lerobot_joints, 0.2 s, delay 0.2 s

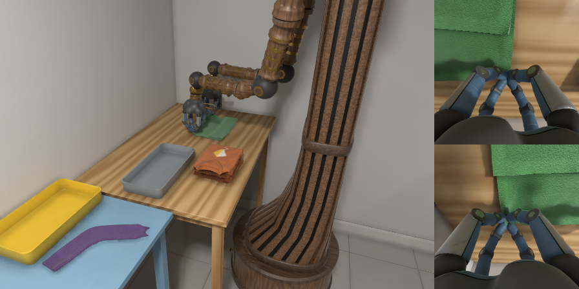R joints -37 3 47 89 -1 -86 -55, 576 -308 837, 9 0 -100, 71 71 6, 10, tips 0 -16 176, 15 -2 175, -2 14 175, -13 1 175. L joints -67 16 47 76 -14 -83 -23, 576 -48 838, 9 0 -100, -70 71 -6, 2, tips 0 12 175, 10 1 174, 0 -10 173, -11 0 174. Torso joints 621. Base. Camera -57 1404 1580, 28 -84 -47, -94 -33 2
{"right_j1.pos": -36.7, "right_j2.pos": 3.0, "right_j3.pos": 46.9, "right_j4.pos": 89.3, "right_j5.pos": -1.2, "right_j6.pos": -86.1, "right_j7.pos": -55.1, "right_grip.pos": 5, "right_thumb_x.pos": 0.0, "right_thumb_y.pos": -15.9, "right_thumb_z.pos": 175.7, "right_index_x.pos": 15.2, "right_index_y.pos": -2.2, "right_index_z.pos": 175.1, "right_middle_x.pos": -1.6, "right_middle_y.pos": 13.8, "right_middle_z.pos": 175.0, "right_ring_x.pos": -12.5, "right_ring_y.pos": 0.5, "right_ring_z.pos": 174.6, "left_j1.pos": -66.6, "left_j2.pos": 16.4, "left_j3.pos": 46.7, "left_j4.pos": 76.4, "left_j5.pos": -13.9, "left_j6.pos": -83.1, "left_j7.pos": -23.5, "left_grip.pos": 1, "left_thumb_x.pos": 0.0, "left_thumb_y.pos": 12.0, "left_thumb_z.pos": 174.5, "left_index_x.pos": 10.5, "left_index_y.pos": 0.8, "left_index_z.pos": 173.6, "left_middle_x.pos": 0.3, "left_middle_y.pos": -9.7, "left_middle_z.pos": 173.1, "left_ring_x.pos": -10.7, "left_ring_y.pos": -0.1, "left_ring_z.pos": 174.2, "t1.pos": 620.6, "forward.pos": 0.0, "left.pos": 0.0, "turn_left.pos": 0.0}

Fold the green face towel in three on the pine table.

{"right_j1.pos": -38.2, "right_j2.pos": -2.0, "right_j3.pos": 45.4, "right_j4.pos": 94.8, "right_j5.pos": 2.5, "right_j6.pos": -84.3, "right_j7.pos": -51.5, "right_grip.pos": 0, "right_thumb_x.pos": 0.0, "right_thumb_y.pos": -10.7, "right_thumb_z.pos": 172.4, "right_index_x.pos": 5.7, "right_index_y.pos": -0.1, "right_index_z.pos": 169.8, "right_middle_x.pos": 0.4, "right_middle_y.pos": 3.9, "right_middle_z.pos": 169.8, "right_ring_x.pos": -3.6, "right_ring_y.pos": 0.4, "right_ring_z.pos": 169.3, "left_j1.pos": -70.4, "left_j2.pos": 11.9, "left_j3.pos": 45.8, "left_j4.pos": 82.9, "left_j5.pos": -12.4, "left_j6.pos": -82.7, "left_j7.pos": -19.9, "left_grip.pos": 0, "left_thumb_x.pos": 0.0, "left_thumb_y.pos": 8.1, "left_thumb_z.pos": 172.3, "left_index_x.pos": 3.9, "left_index_y.pos": -0.2, "left_index_z.pos": 170.0, "left_middle_x.pos": 0.3, "left_middle_y.pos": -2.8, "left_middle_z.pos": 169.1, "left_ring_x.pos": -2.7, "left_ring_y.pos": -0.2, "left_ring_z.pos": 169.6, "t1.pos": 620.6, "forward.pos": 0.0, "left.pos": 0.0, "turn_left.pos": 0.0}
